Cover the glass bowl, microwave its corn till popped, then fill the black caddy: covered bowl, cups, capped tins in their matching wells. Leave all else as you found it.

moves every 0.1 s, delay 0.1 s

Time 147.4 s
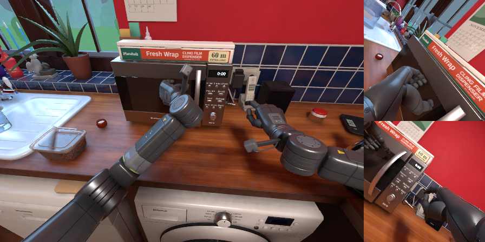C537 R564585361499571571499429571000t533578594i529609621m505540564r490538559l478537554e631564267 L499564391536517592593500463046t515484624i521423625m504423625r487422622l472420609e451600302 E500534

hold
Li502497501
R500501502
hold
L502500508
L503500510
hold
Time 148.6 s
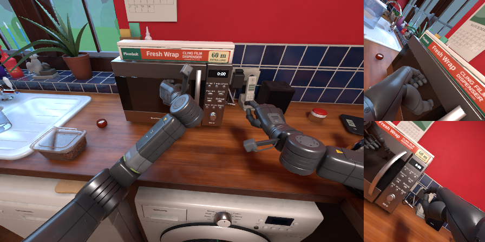C537 R564585361499571571499429571000t533578594i529609621m505540564r490538559l478537554e631564267 L499564391536517592593500464046t515484624i521424625m504423625r487422622l472420609e451600302 E500534

L503500511i503495501
hold
Li503494502
hold
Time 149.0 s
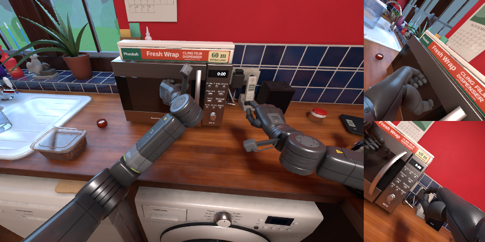C537 R564585361499570571499429570000t533578594i529609621m505540564r490538559l478537554e631564268 L499564392536517592593500464046t515484624i521424624m504423625r487422622l472420609e452600303 E500534

Li503493502
hold
L504500511i503492502
L502500508i500497500
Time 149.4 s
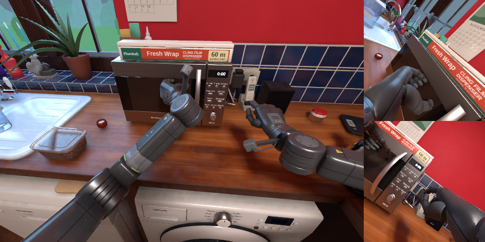C537 R564585361499571571499429571000t533578594i529609621m505540564r490538559l478537554e631564267 L499564392536517592593500463047t515484624i522422626m504423625r487422622l472420609e452600302 E500534

hold
Li500498500
L502501508
hold
